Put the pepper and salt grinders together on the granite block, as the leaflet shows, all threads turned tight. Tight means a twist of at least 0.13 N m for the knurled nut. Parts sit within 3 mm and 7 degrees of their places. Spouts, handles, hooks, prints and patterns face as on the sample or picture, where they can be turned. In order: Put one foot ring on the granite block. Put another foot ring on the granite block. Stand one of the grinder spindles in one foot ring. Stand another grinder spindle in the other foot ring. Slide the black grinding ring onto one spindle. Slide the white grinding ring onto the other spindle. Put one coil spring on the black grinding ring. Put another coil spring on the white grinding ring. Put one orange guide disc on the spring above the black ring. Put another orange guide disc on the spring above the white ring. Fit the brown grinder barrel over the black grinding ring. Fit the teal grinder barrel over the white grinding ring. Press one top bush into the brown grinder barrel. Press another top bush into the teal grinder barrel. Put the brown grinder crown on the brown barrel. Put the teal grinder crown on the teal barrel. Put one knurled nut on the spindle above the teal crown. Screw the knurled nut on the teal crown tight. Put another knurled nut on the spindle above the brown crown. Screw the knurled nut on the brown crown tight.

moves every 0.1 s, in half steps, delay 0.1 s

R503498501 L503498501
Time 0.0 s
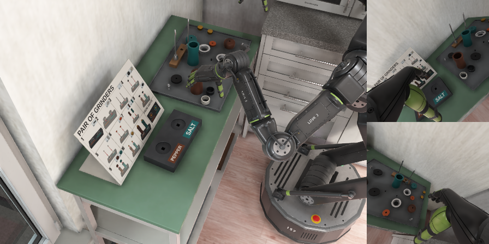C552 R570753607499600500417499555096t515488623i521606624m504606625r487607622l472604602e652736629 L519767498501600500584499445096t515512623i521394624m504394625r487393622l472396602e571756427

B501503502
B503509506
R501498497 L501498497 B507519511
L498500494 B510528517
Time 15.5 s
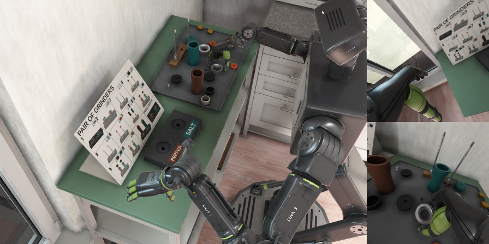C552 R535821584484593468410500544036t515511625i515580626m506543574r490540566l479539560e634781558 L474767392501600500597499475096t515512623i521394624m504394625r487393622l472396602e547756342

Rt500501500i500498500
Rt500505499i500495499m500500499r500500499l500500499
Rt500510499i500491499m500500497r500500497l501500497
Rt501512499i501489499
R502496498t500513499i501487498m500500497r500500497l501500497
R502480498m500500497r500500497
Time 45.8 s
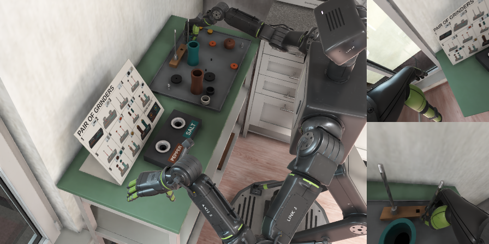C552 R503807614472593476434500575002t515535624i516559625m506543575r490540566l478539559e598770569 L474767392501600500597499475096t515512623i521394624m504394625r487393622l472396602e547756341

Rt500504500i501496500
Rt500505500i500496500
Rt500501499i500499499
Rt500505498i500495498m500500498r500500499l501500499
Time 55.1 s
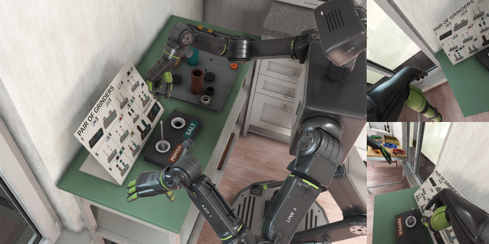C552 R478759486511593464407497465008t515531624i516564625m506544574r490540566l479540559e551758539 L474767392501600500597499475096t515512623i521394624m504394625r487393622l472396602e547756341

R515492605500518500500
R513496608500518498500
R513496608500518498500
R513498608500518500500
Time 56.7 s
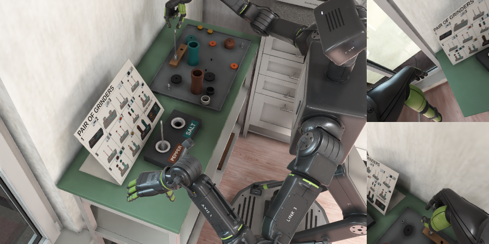C552 R488757580492592463402500521009t515530624i516564625m506544574r490540566l479540559e577750571 L474767392501600500597499475096t515512623i521394624m504394625r487393622l472396602e547756341

R513522598500514500500
R510546582502510500500
R509568564502508500500
R506590536
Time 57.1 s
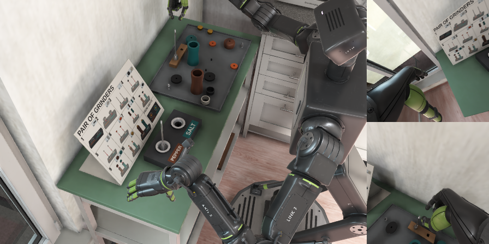C552 R490765600488592463405500530009t515530624i516564625m506544574r490540566l479540559e578746573 L474767392501600500597499475096t515512623i521394624m504394625r487393622l472396602e547756341

R502600510
R502604498
R504600498
R504590496
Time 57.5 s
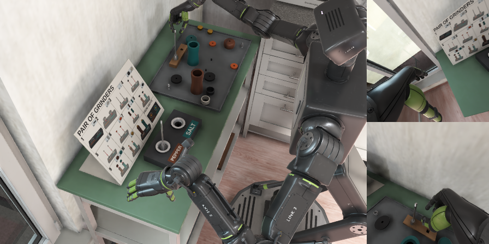C552 R490788604488592463405500531009t515530624i516564625m506544574r490540566l479540559e579753571 L474767392501600500597499475096t515512623i521394624m504394625r487393622l472396602e547756341

R502574498
R502552498
R502532498
R502516500
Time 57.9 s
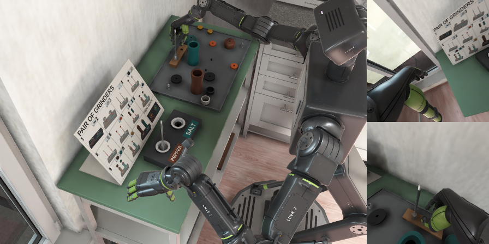C552 R490803603488592464405500531009t515530624i516564625m506544574r490540566l479540559e578758568 L474767392501600500597499475096t515512623i521394624m504394625r487393622l472396602e547756341

R502506498
hold
R502498498
hold
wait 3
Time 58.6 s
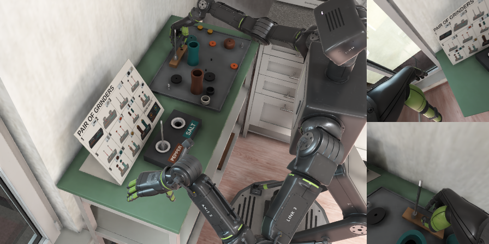C552 R490805603488592464405500531009t515530624i516564625m506544574r490540566l479540559e578759567 L474767392501600500597499476096t515512623i521394624m504394625r487393622l472396602e547756341

R502498496
hold
hold
hold
R497502488
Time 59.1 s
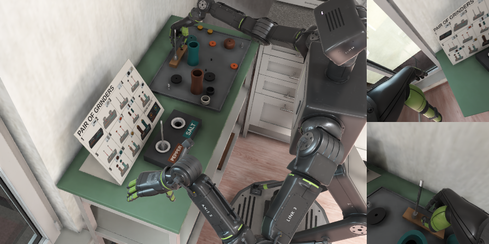C552 R490805603488592464405500531009t515530624i516564625m506544574r490540566l479540559e578759567 L474767392501600500597499475096t515512623i521394624m504394625r487393622l472396602e547756341

R495508478
R495510474
R495508476502500500500
R495506480
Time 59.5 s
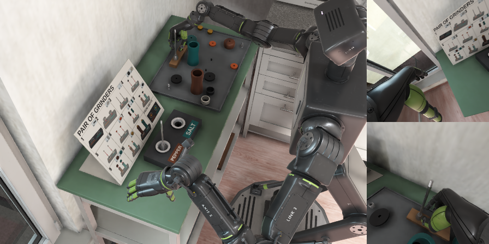C552 R489807599488593464405500531009t515530624i516564625m506544574r490540566l479540559e579761566 L474767392501600500597499475096t515512623i521394624m504394625r487393622l472396602e547756341

R497502486
R500500492
R502498494
hold
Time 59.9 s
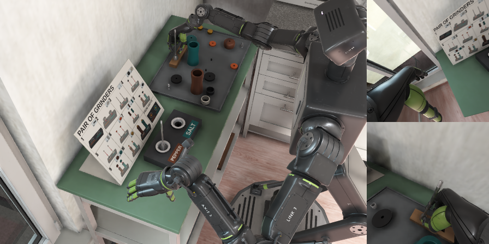C552 R488808596488593465405500531009t515530624i516564625m506544574r490540566l479540559e580763566 L474767392501600500597499475096t515512623i521394624m504394625r487393622l472396602e547756341

R502498500
hold
hold
R502496498t500504500i500496500
R504494498
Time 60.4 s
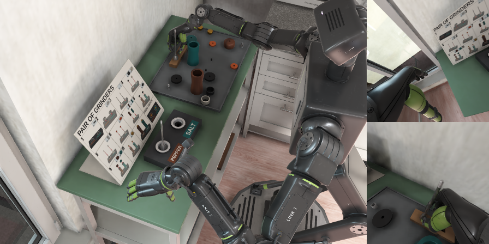C552 R488808596488593465405500531009t515530624i516564625m506544574r490540566l479540559e580764565 L474767392501600500597499475096t515512623i521394624m504394625r487393622l472396602e547756341

Ri500496500
Rt500503500i500496500
Rt500503500i500496500
Rt500503500i501495500
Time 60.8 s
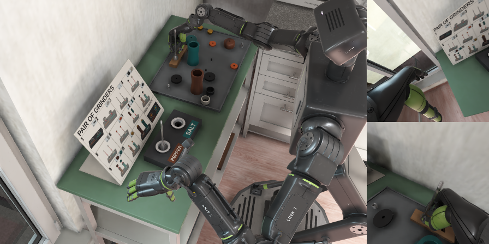C552 R488807596488593465405500531002t515534624i516559625m506544574r490540566l479540559e580764566 L474767392501600500597499475096t515512623i521394624m504394625r487393622l472396602e547756341

Rt500503500i501495500
Rt500503500
Rt500503499i500497498
Rt501507498i501493497m500500497r500501498l500500498
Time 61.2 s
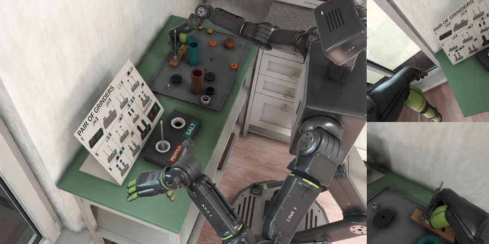C552 R488807596488593465405500531000t515536624i516555626m506544574r490540566l479540559e580764566 L474767392501600500597499475096t515512623i521394624m504394625r487393622l472396602e547756341

R500494498t501508497i501492497r500500497
R500486498m500500497r500500497l501500497
R500478500m500500497r500500497
R502472500m500500497r500500497l501501498
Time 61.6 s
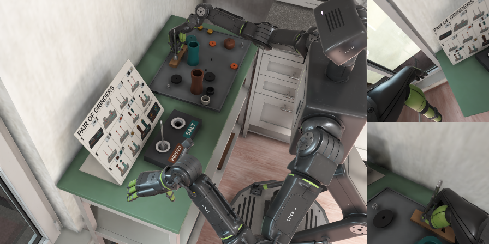C552 R488806596488593464405500531000t515537624i516554625m506544571r490540563l479540557e580764566 L474767392501600500597499475096t515512623i521394624m504394625r487393622l472396602e547756341

R502468500m500500497r500500497l500500498
R504472500
R502480500m500500497r500501497l500500498
R502488498
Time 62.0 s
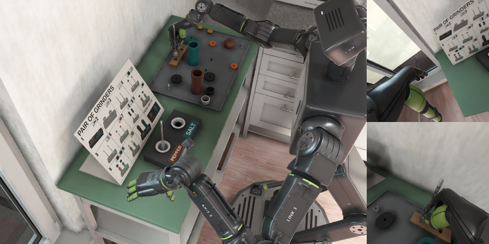C552 R488801596488593465405500532000t515537624i516554625m506544568r490540560l479540554e581762567 L474767392501600500597499475096t515512623i521394624m504394625r487393622l472396602e547756341

R502494498m500500497r500501498l500501498
hold
Rm500501498r500501498
hold
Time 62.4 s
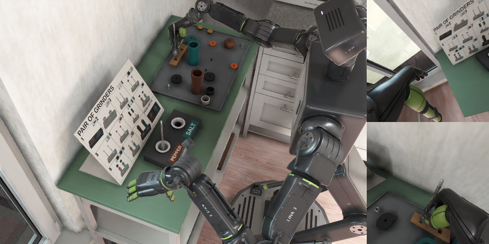C552 R488800596488593465405500532000t515537624i516554625m506544564r490541557l478541552e581762567 L474767392501600500597499475096t515512623i521394624m504394625r487393622l472396602e547756341

R502494498r500501499l500501499
R502480494
R503466484e510494510
R504464452
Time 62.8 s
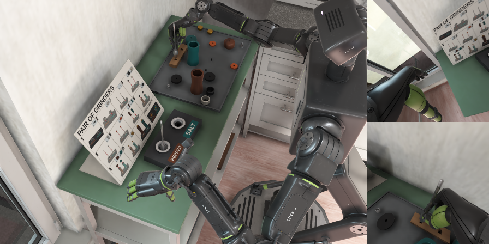C552 R488798595488593464405500531000t515537624i516554625m506545563r490542556l478542551e581762567 L474767392501600500597499475096t515512623i521394624m504394625r487393622l472396602e547756341

R504470422500502502500
R505482400
R505492392500502502500
R505498388
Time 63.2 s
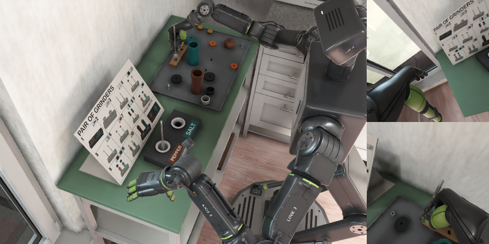C552 R488792581487593465405499533000t515537624i516554625m506545563r490542556l478542551e588766568 L474767392501600500597499475096t515512623i521394624m504394625r487393622l472396602e547756341

R505498388498502500500
R505498388498502500500
R505498388500502502500
R507498388500502502500
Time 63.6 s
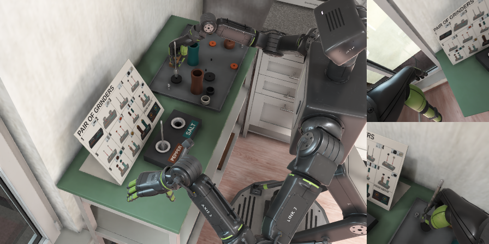C552 R489792556486593466406498534000t515537624i516554625m506545563r490542556l478542551e591773564 L474767392501600500597499475096t515512623i521394624m504394625r487393622l472396602e547756341

R507498390500502502500
R507498390
R507498392498502500500
R507498398
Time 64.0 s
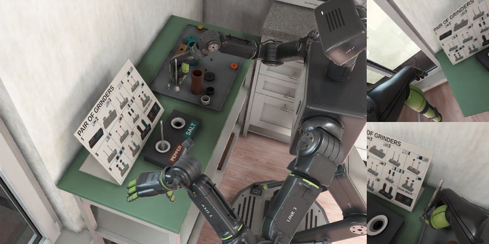C552 R490793531484593466407497536000t515537624i516554625m506545563r490542556l478542551e589780556 L474767391501600500597499475096t515512623i521394624m504394625r487393622l472396602e547756341

R506498406500502502500
R504498418
R507502428
R505504442
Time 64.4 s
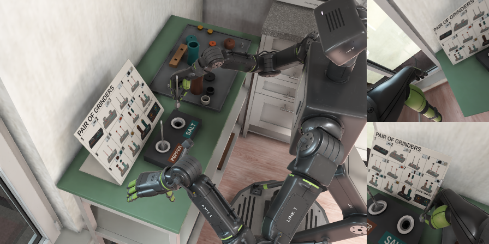C552 R490793510483593466407496538000t515537624i516554625m506545563r490542556l478542551e584785546 L474767391501600500597499475096t515512623i521394624m504394625r487393622l472396602e547756341

R504508456
R503510472
R503512486
R504510496
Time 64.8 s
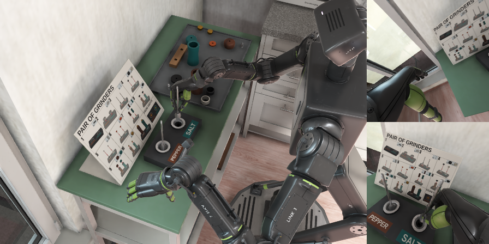C552 R491795500483593466407496538000t515537624i516554625m506545563r490542556l478542551e582787540 L474767391501600500597499476096t515512623i521394624m504394625r487393622l472396602e547756341

R502504500
R502500502
hold
R502498502500502500500
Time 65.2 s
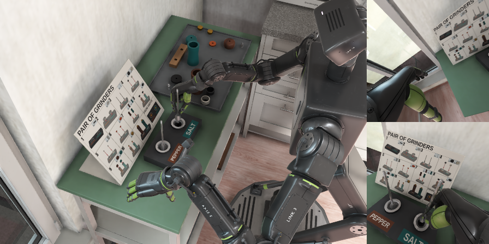C552 R491797499483593466407496538000t515537624i516554625m506545563r490542556l478542551e583788539 L474767391501600500597499475096t515512623i521394624m504394625r487393622l472396602e547756341

hold
hold
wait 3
R502498504
hold
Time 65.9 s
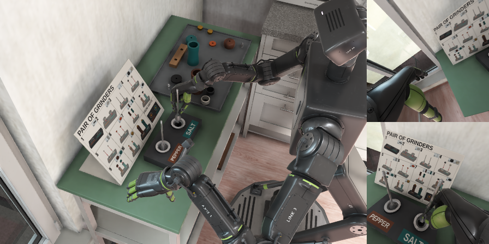C552 R491797499483593466408497538000t515537624i516554625m506545563r490542556l478542551e583788539 L474767391501600500597499475096t515512623i521394624m504394625r487393622l472396602e547756341

hold
hold
R504508502500498502500
R504518504500496502500
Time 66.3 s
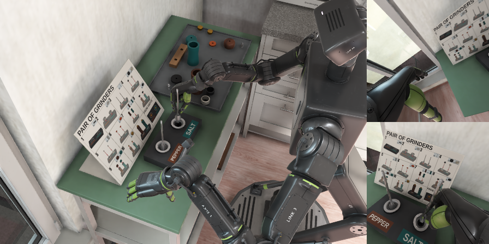C552 R491797499482593466408496538000t515537624i516554625m506545563r490542556l478542551e583788539 L474767391501600500597499475096t515512623i521394624m504394625r487393622l472396602e547756341

R502522504500496502500
R502522502
R502520500
R502518500
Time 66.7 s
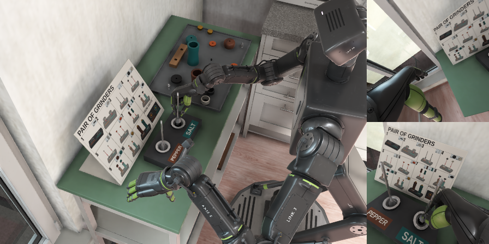C552 R491802499482592466407495536000t515537624i516554625m506545563r490542556l478542551e586789540 L474767391501600500597499475096t515512623i521394624m504394625r487393622l472396602e547756341

R504518500
R504516502
R502508502
hold
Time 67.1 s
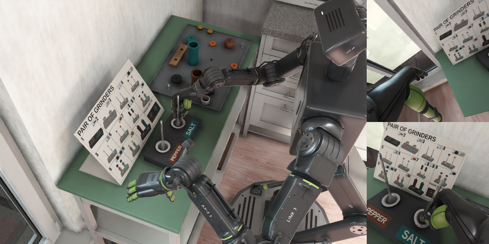C552 R491806499482592466407495536000t515537624i516554625m506545563r490542556l478542551e588790539 L474767391501600500597499476096t515512623i521394624m504394625r487393622l472396602e547756341

hold
hold
R502496502t501504499i501496499
R502492502t500499500i500499500
R502480502t500498500i500502500
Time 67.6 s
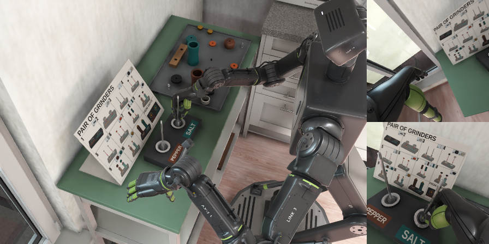C552 R491806499482592466407495536000t515537624i516555625m506545563r490542556l478542551e588790539 L474767391501600500597499475096t515512623i521394624m504394625r487393622l472396602e547756341

R502466502t500496500i499504500
R502446500t500496500i499505500
R502432500t500498500i499505500m500500501
R502424500t500499500m500501503r500498503l500499501e460476510
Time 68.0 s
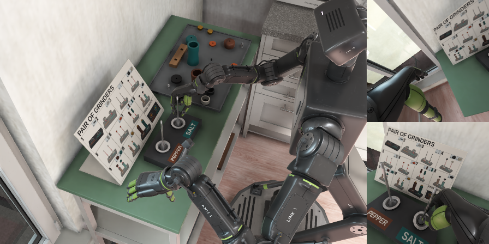C552 R491799499482592466407495536003t515533624i516558626m506545563r490542556l478542551e585789540 L474767391501600500597499475096t515512623i521394624m504394625r487393622l472396602e547756341

R502420500i499503500m500499506r500498506l501498505
R502420502t500499500i500502500m500496506l500499504
R502420502m500499506l501498504
R502424502m500500505r500500502l501499504
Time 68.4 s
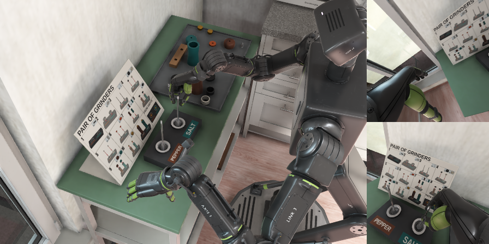C552 R491782499482592466407495536006t515532624i515562626m506544569r490540561l478540555e576784541 L474767391501600500597499475096t515512623i521394624m504394625r487393622l472396602e547756342

R502430502m500500502r500500502l501499504
R502444500m500500502r500500502l500500502
R502462500r500500502l500500501
R502480502r500500502
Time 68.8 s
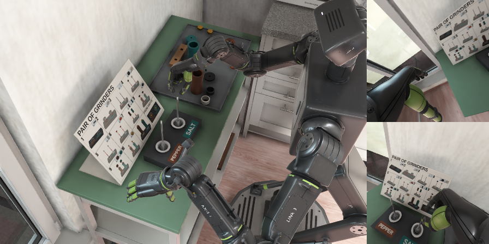C552 R491768499482592466407495536006t515532624i516563626m506543573r490540564l479539559e568777540 L474767391501600500597499475096t515512623i521394624m504394625r487393622l472396602e547756341

hold
hold
hold
hold
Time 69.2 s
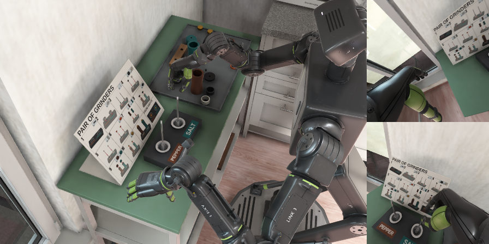C552 R491765499482592466407495536006t515532624i516563626m507543574r490540566l479539559e566776540 L474767391501600500597499475096t515512623i521394624m504394625r487393622l472396602e547756341

hold
B500501499
B500509492
B501522478
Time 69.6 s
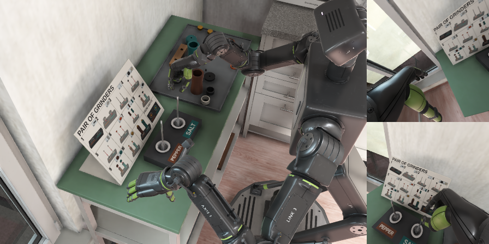C552 R491766499482592466407495536006t515532624i516563626m507543574r490540566l479539559e566776540 L474767391501600500597499475096t515512623i521394624m504394625r487393622l472396602e546756341

B502533466
B502538462
B502535466
B501523477
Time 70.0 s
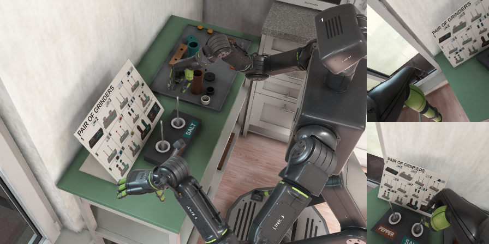C552 R492766498479592468410495544006t515532624i516563626m507543574r490540566l479539559e570776532 L466767392501600500594499467096t515512623i521394624m504394625r487393622l472396602e533756336

hold
hold
hold
hold
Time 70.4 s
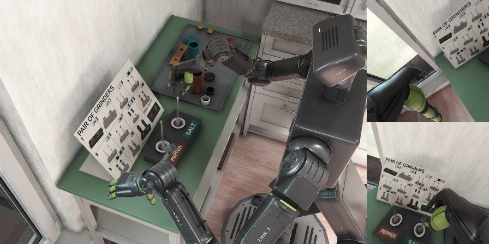C552 R492766497478592469412495548006t515532624i516563626m507543574r490540566l479539559e573776528 L461767392501600500593499463096t515512623i521394624m504394625r487393622l472396602e526756334

hold
hold
hold
hold
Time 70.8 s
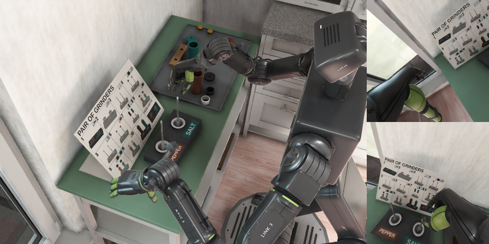C552 R492766497478592469412495548006t515532624i516563626m507543574r490540566l479539559e572776528 L462767392501600500593499463096t515512623i521394624m504394625r487393622l472396602e527756334

hold
hold
L502498500
hold
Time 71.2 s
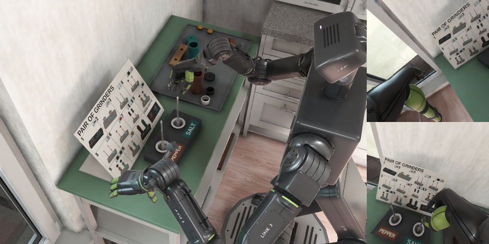C552 R492766497478592468412495548006t515532624i516563626m507543574r490540566l479539559e572776528 L462767392501600500593499463096t515512623i521394624m504394625r487393622l472396602e527756333

hold
hold
hold
R507482507t500492501i499507500
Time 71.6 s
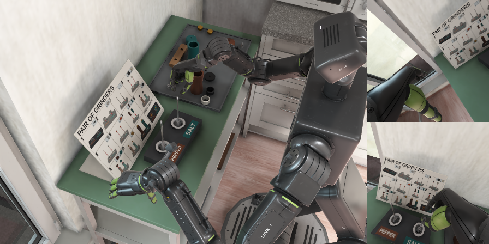C552 R492766497478592469412495548006t515532624i516563626m507543574r490540566l479539559e572776528 L462767392501600500593499463096t515512623i521394624m504394625r487393622l472396602e527756333

R513468516t500480501i499519500
R528480542500502500500
R545500569500504500500i500511500
R558518585500506500500t500496499
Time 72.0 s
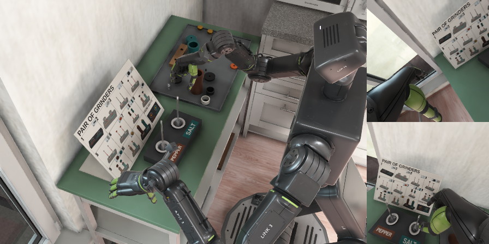C552 R496762503478592469413495549033t515514625i515580626m506543574r490540566l479539559e573775531 L461767392501600500593499463096t515512623i521394624m504394625r487393622l472396602e527756333

R560530589500510500500
R560536589498514498500
R558536587498516498500
R558538587500520498500
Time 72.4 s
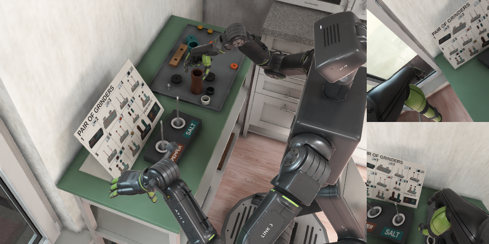C552 R509769523475592470417496556036t515512624i515582626m506543574r490540566l479539559e591779539 L462767392501600500593499463096t515512623i521394624m504394625r487393622l472396602e527756333

R558538585500526498500
R554542576500534498500
R548548567500536498500
R540562554500534498500
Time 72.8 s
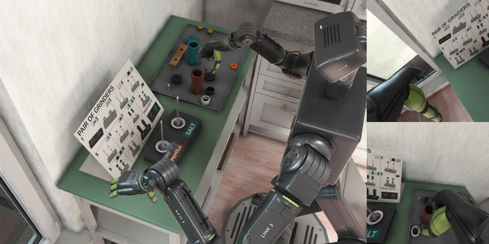C552 R520778541470592475432497573036t515512624i515582626m506543574r490540566l479539559e610782542 L462767392501600500593499463096t515512623i521394624m504394625r487393622l472396602e527756333

R530578541500528498500
R516594524500516498500
R507602507
R502596500
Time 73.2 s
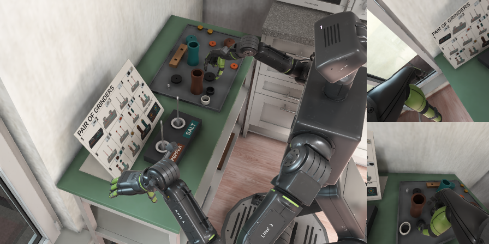C552 R526797549468593480444499583036t515512624i515582626m506543574r490540566l479539559e623787536 L462767392501600500593499463096t515512623i521394624m504394625r487393622l472396602e527756333

R502582500
R502556500
R502534500
R502516500
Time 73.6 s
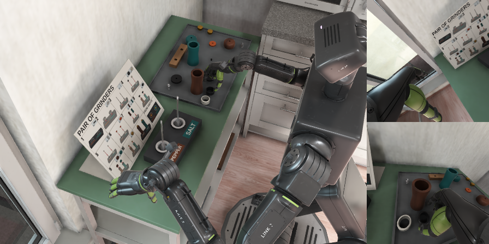C552 R526813549468593480444499583036t515512624i515582626m506543574r490540566l479539559e628791529 L462767392501600500593499463096t515512623i521394624m504394625r487393622l472396602e527756334

R504508499
hold
R502500500
hold
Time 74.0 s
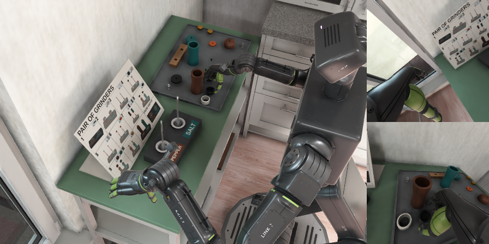C552 R526815549468593480444499583036t515512624i515582626m506543574r490540566l479539559e629791528 L462767392501600500593499463096t515512623i521394624m504394625r487393622l472396602e527756334

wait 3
R502498500
hold
R502498498
hold
R502498500
hold
R502500502t500506500i500495499
R504508501
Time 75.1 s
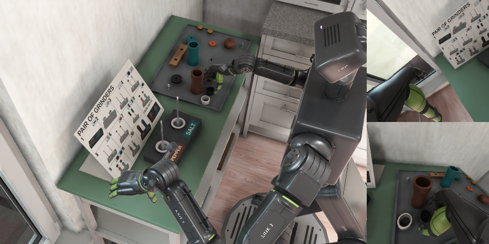C552 R526815548468593480444499583036t515512624i515582626m506543574r490540566l479539559e629791528 L462767392501600500593499463096t515512623i521394624m504394625r487393622l472396602e527756334

R506514501500502498500t500505500i500495500
R504518501t500504500i500496500
R502516502500500500500t500503500i500496500
R502510500t500503500i500495500
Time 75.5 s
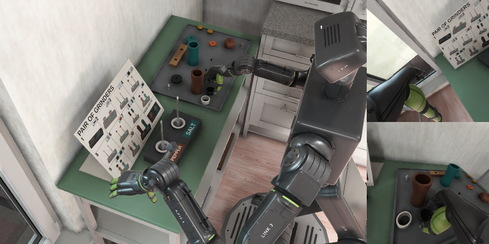C552 R526818549469593480445499584026t515518624i515575625m506543574r490540566l479539559e629792527 L462767392501600500593499463096t515512623i521394624m504394625r487393622l472396602e527756334

Rt500503500i500496500
Rt500504500i500496500
Rt500504500i500496500
Rt500501500i500498500
